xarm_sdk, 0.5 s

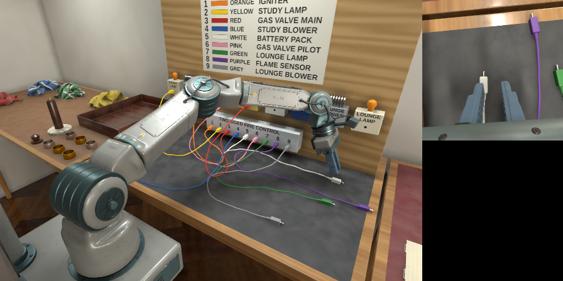R 657 -360 61, -2 -41 -91, -100 1 2, 22. Base. Camera -131 -440 528, 72 52 -46, 57 -82 -3
arm.set_servo_cartesian([657.0, -359.9, 61.1, 179.0, -24.1, -90.4])
arm.set_gripper_position(168)
base.move(0.0, 0.0, 0.0)

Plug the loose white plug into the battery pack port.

arm.set_servo_cartesian([668.8, -366.2, 53.5, 179.4, -24.2, -93.1])
base.move(0.2, 0.0, 0.0)
